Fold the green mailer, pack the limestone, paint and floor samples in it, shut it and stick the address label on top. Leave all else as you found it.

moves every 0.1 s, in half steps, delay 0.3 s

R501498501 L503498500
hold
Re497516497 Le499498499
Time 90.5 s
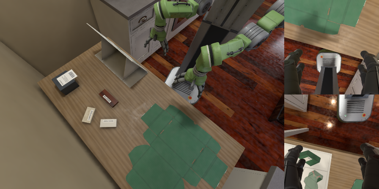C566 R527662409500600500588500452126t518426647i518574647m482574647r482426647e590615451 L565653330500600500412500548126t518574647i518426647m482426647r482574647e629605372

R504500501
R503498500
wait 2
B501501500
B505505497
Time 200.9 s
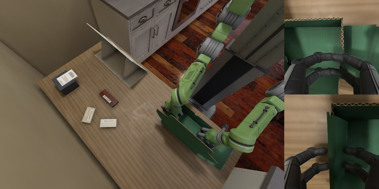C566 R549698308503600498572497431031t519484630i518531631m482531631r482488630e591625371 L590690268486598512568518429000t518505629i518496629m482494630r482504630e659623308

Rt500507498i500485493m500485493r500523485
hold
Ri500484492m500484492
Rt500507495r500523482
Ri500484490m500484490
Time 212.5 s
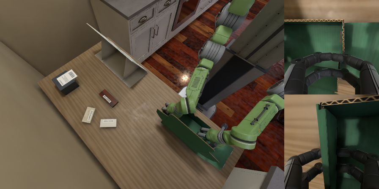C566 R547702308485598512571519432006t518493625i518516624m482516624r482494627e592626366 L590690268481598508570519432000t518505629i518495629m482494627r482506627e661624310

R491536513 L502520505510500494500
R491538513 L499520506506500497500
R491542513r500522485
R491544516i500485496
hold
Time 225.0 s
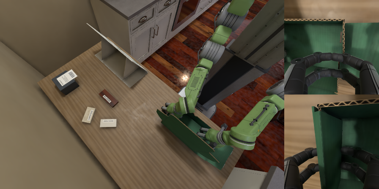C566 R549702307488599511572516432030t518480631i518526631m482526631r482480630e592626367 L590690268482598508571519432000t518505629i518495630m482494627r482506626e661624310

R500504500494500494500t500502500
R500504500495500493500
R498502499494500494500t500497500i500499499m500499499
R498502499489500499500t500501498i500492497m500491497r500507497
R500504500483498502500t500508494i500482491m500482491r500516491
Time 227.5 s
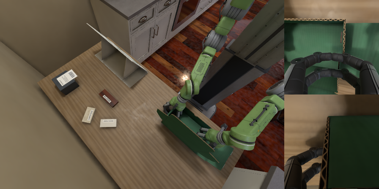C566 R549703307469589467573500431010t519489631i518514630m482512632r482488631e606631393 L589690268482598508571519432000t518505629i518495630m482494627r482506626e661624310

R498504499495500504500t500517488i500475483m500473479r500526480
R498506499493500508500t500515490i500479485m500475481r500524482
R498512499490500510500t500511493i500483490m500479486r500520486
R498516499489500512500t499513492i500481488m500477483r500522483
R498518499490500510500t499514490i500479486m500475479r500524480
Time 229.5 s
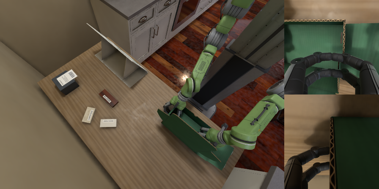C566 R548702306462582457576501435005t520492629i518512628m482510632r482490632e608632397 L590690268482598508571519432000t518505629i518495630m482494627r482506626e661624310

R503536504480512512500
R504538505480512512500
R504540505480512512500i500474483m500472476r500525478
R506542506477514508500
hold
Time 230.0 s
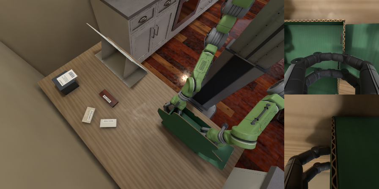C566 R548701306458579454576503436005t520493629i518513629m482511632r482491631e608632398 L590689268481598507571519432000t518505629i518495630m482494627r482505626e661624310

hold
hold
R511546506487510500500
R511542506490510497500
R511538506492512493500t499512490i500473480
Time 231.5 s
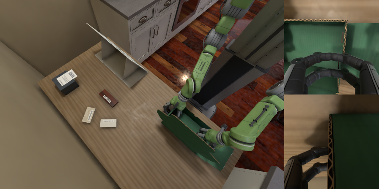C566 R548702306462583459573500432004t519492629i518512630m482511632r482491630e608632397 L589690267482598509571519432000t518505629i518495630m482495627r482506626e661624309

R502512505501500503500t499513490i500477483m500474480r500522483
R501512503498502504500t499510493i500482488m500479485r500518488
R499512502498502504500t500507495i500486491m500483488r500514491
R496512500496502507500t500505496i500489493m500485490r500511493
R494512499493502508500t500504497i500491494m500487492r500509494
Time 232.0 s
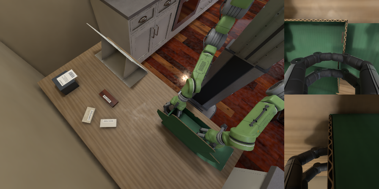C566 R548702306461582458573500432004t519492629i518512630m482511632r482491630e608632397 L589690268482598509571519432000t518505629i518495630m482495627r482506626e660623309

R495512497493502510500t500503498i500492495m500489493r500507495
R493512496491504513500t500502498i500493496m500490494r500506496
R491512495488504514500t500502499i500494497
R491512495487504516500t500501499m500491494r500506496
R489512494486504517500i500495498r500505497 Lr500490495
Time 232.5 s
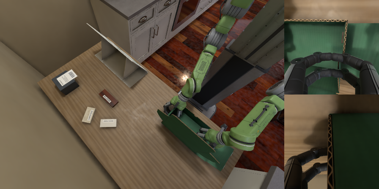C566 R548702305460581457573499432005t519491629i518512629m482511632r482491630e608632398 L589690268482598509570519432000t518505629i518495630m482495627r482506626e660623309

R489514496485504519500m500492495
R489516496486506517500i500496498
R490518497489506517500
hold
R492522498489506512500t500502500m500493496r500505497
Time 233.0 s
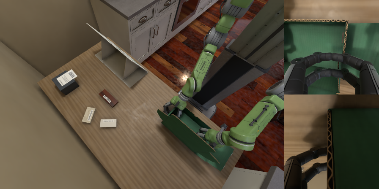C566 R547700304457576452574499432006t519490629i518512629m482511631r482490630e609632399 L589690268482598509570519431000t518505629i518495630m482495627r482506627e660623309

R492522498
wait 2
R491520500491508509500 L504520505502500501500
R493516501492508507500 L504520505499500502500
R493512501494506506500i500496498 L505518503497500505500
R495508502 L504518502497502505500
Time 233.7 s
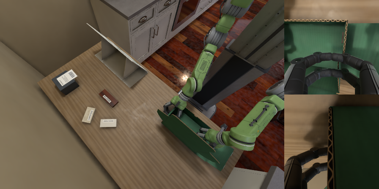C566 R547700304455575451574500433006t519490629i518512629m482511631r482490630e609632400 L589690268482598509570519431000t518505629i518495630m482495627r482506627e660623309

R495506502497504510500 L504518502493500508500
R495506502496504507500 L504518502492500511500
L504518502491500513500
Rt500501499 L504518502488500514500
L503520504488500514500
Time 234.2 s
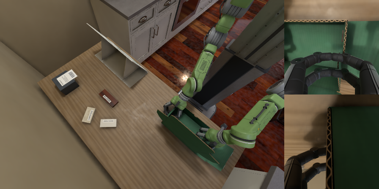C566 R547700304455575452573500432006t519490630i518512630m482511631r482490630e609632400 L589690267478597504569518430000t518505629i518495630m482495627r482506627e663625312

L504520505491500513500
L506518506493500508500t500491495
Rm500492495 Li500517490m500511493
hold
Rr500504498 L504520505501500503500
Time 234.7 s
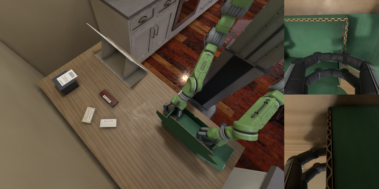C566 R547700304455575452573499432006t519490629i518512630m482512632r482490630e609632400 L588690267467594493567518428000t518505629i518495630m482495628r482506627e670627317

Ri500495497
hold
hold
R495506502497504505500i500496498m500494496r500503498 L508520507505500498500t500489493i500520487m500514491r500487492
R495504502498504504500t500501500i500499500m500498499r500501500 L508520507510500494500t500484489i500526480m500520485r500481486
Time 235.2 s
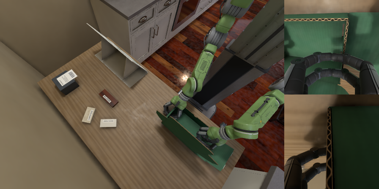C566 R547700304455575452573499432006t519490629i518512630m482512632r482490630e609632400 L588690266466594491566518427000t518505629i518495630m482495628r482506627e670627317

R497502501t500499500i500501500m500501500r500499500 L508520507512500491500t500483488i500527479m500521484r500480485
R497500501498502504500t500498500i500501500r500498500 L506520506513500489500i500527478m500522483r500480485
Rt500497500i500501500m500501500r500498500 L506522506513502489500t501483487
R498500499501502503500t500497500i500502499m500502499r500497500 L508522507513508489500
L511522506512518491500
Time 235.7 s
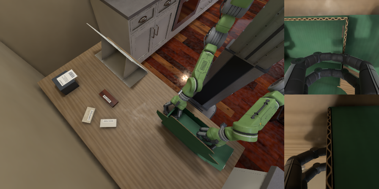C566 R547700304455575452572499431008t519490630i518514630m482514632r482490630e609632400 L588690267470595496567518428000t518504629i518495630m482495628r482505627e668626316

L511524506511526492500
L511524508508532493500
L511526508508534493500r500480485
L510526507511532492500
L510524507510530494500
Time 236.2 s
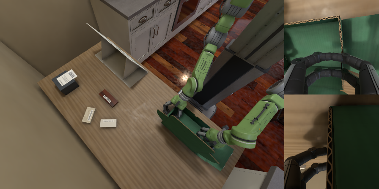C566 R547699305454575453572500431014t519486630i518516630m482516631r482487630e609632400 L589690267479598506558517420000t519504629i518495630m482495628r482505627e663625311

L508524507507522495500
L506524506506514497500
hold
hold
hold
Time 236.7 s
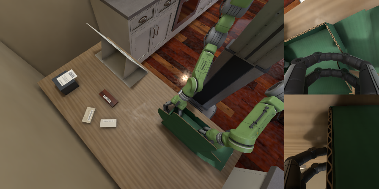C566 R547699305454575453572500431014t519486630i518516630m482516631r482487630e609632400 L590690269486598513537517409000t519504629i518495630m482494628r482505627e659624308

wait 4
R499506497499500502500
R497510496496500503500 L504522502
R497512496495500504500
R499516497
R498520499497500505500i500499500r500499500
R496522498494502506500t500499501i500498501
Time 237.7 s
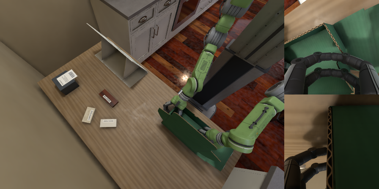C566 R547699304454574452572500431014t519486630i518516630m482516631r482487630e609632400 L590691269487598514535518408000t519504629i518495630m482494628r482505627e658624308

R496524500i500499501r500499500
Rm500499499r500499500
hold
hold
R493526501494504511500
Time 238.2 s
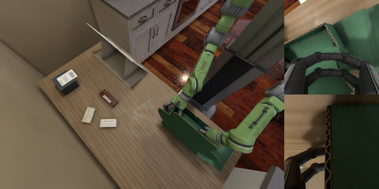C566 R547699304454574450573499431014t519486630i518515630m482516631r482486630e609632400 L590690269487598514535518408000t519504629i518495630m482494628r482505627e658624307

R493528501493504512500
R493530501492504511500
R490532501491506513500
R490534501
R492536502
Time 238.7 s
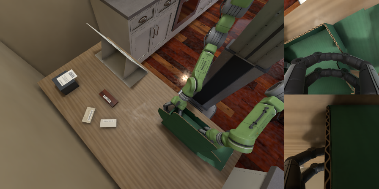C566 R547700304455573449574499432014t519485631i518515631m482515630r482485630e609632400 L590690269487598514535518408000t519504629i518495630m482494628r482505627e658624307

hold
L502522501
hold
hold
R495538504
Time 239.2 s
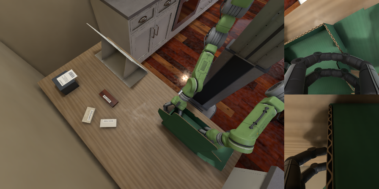C566 R546699303453572450574501432014t519485631i518515631m482515630r482485630e609632400 L591690269487598514535518408000t519504629i518495630m482494628r482505627e658624307

hold
R496540507
R496542507
Ri500499500
hold
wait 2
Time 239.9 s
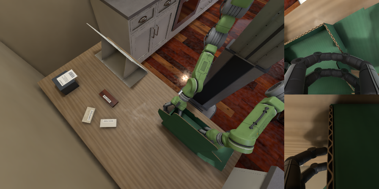C566 R546699303452572450574502433014t519485631i518516631m482515630r482485630e609633399 L591690269487598514535518408000t519504629i518495630m482494628r482505627e658624307

hold
hold
hold
hold
hold
hold
hold
Ri500498499
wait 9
R497532505490506506500t500496500i500504500m500504500r500496500 Lt500486489i500524481m500520486r500482487
R498522504494504503500 Lt500497496i500510492m500507495r500494496
R496506500495502502500i500504500 L504516502t500510500i500492499m500492501r500509502
R494488499499502502500 L504502502t500515503i500485501m500485503r500515503
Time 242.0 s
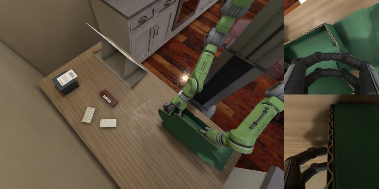C566 R546699303452573450574502433014t519485631i518515631m482515630r482485630e609633399 L591690269487598514535518408000t519504629i518495630m482494628r482505627e658624307

R494468494505502498500 L507476499t500517504r500515504
R498454492509502491500 L512454495503498499500t500514504r500513504
R503454495514502487500 L522450480504494500500t500505501r500505502
R503458499516502484500 L537460465505490498500t500498499r500501500
R502462501517502482500 L553476445508484498500r500499500
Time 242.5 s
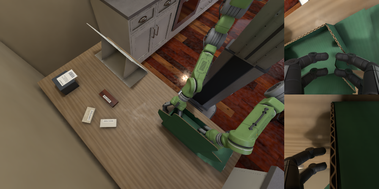C566 R546698303456576453574501433022t519482631i518519631m482519630r482481631e608632398 L590690269488598515535519408013t519515630i518486630m482485629r482513628e658623307

R502466501519502481500 L564492428509480496500
R504470500519500481500 L572502423509478496500r500499500
R506474501517498482500 L575508425506478497500
R509478500511498479500 L576510427504478497500
R514486499506496476500 L576512427504480497500
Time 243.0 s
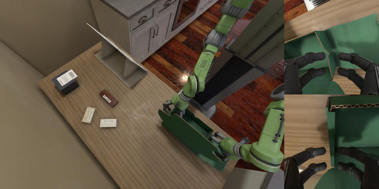C566 R546686302468589467572500431022t519482631i518519631m482519630r482481631e604628390 L602680257487597520546524415024t519521631i518480631m482480631r482521631e660619303

R515494497502494476500 L574516431501480498500
R515498494498494474500 L568522437499482497500
R517500493496496473500 L553544453496484495500
R515498492497496476500 L533564473489488494500
R514500496498496478500 L516574491486492492500
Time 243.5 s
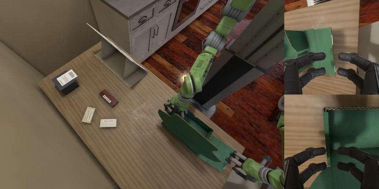C566 R550681302487596474574492433022t519482631i518519631m482519630r482481631e600625383 L622683236484596523563528427024t519520631i518480631m482480631r482520631e663618293

R513500498498496483500 L508568502486494492500
R507500499499498490500 L503540504
L498512504494500499500
R501500503
hold
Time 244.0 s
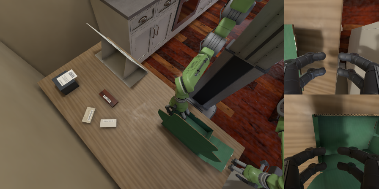C566 R554681300509596472573475436022t519482631i518519631m482519630r482481631e596623379 L631699228487598515571520433024t519520631i518480631m482480631r482520631e665623291

L501500503
hold
R501498503
R502498505 L502500505
hold
hold
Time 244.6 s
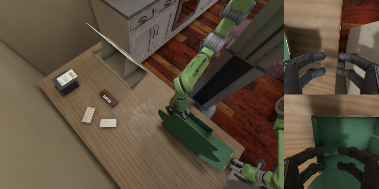C566 R554682300510595472573473437022t519482631i518519631m482519630r482481631e596623379 L631701228487598512572518432024t519520631i518480631m482480631r482520631e665624292

hold
R502516501499498497500 L496494507
R501530498 L493488512500498500500
R501528498498498499500 L488472518
R502516501 L480458521500498500500
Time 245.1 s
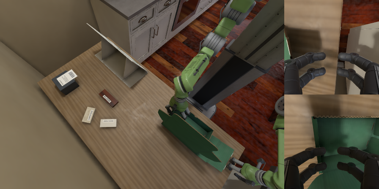C566 R555681300510595472573473437022t519482631i518519631m482519630r482481631e596623379 L631701229487598512572518432024t519520631i518480631m482480631r482520631e665624292

Rt500497502 L475450525e498494517
R504512502t500496503 L470450529e498498517
Rt500496504 L463454535i500498501e495494518
Rt500496505e502512501 L458460539i500497501e495490518
Rt500496506 L454468543i500495502e494490519
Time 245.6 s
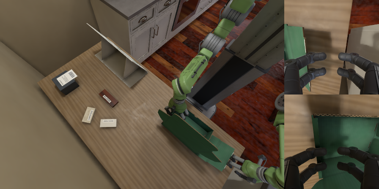C566 R554685300511595471573473438020t519484628i518519631m482519630r482481631e595624378 L627692233487598511573517433022t519520631i518482630m482481630r482520631e665623297

Rt500495506 L453472545m500498501
L451476544i500497501
Rt500493506 L451482544
L451486544
Rt499492507 L453492545
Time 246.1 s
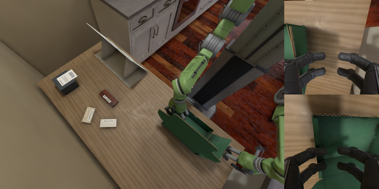C566 R554685300511595472573473438020t519484628i518519631m482519630r482481631e595625378 L616681243487598512572518433025t519520631i518480631m482480631r482520631e664620302

Rt499491507 L456496540i500500499
L461500534
Rt500491507 L465506531
Rt500491507 L469512528i500500501
Rt500490507 L470518525
